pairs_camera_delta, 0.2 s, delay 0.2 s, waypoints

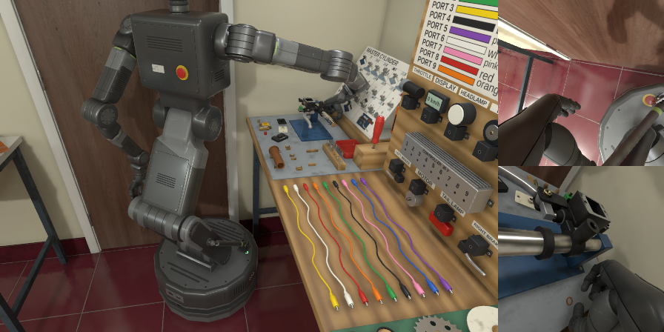R 385 -221 1524, 9 79 61, -75 -35 56, 10, tips 18 29 106, 18 65 108, 6 43 74, -10 40 66, -21 39 60. L -477 154 1540, 43 89 15, 76 -27 -59, 96, tips 15 12 123, 21 -106 124, 4 -106 125, -13 -107 122, -28 -104 102. Base. Camera 1484, 0 -84 -54

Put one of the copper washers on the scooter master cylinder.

R: position x=+0 y=+16 z=+9 rotation rx=+0.0 ry=-0.4 rz=-0.2 grip=-1 thumb thumb_x=+0 thumb_y=+0 thumb_z=+0 index index_x=+0 index_y=+0 index_z=+0 middle middle_x=+0 middle_y=+0 middle_z=-1 ring ring_x=+0 ring_y=+0 ring_z=-1 little little_x=+0 little_y=+0 little_z=-1 | L: position x=+0 y=+0 z=+0 index index_x=+0 index_y=+0 index_z=+0 middle middle_x=+0 middle_y=+0 middle_z=+0 | base forward=+0 left=+0 turn_left=+0.0
